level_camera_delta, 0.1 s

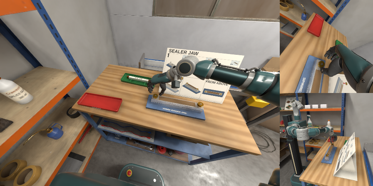R 91 404 364, 0 100 0, -90 0 45, 42, tips 15 19 125, 21 75 126, 4 75 125, -12 76 122, -28 78 110. Base. Camera 519, 0 75 66, 100 0 0

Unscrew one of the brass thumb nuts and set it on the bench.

R499500500501539501499t500500500m500499501r500500500l500500500 B500500500
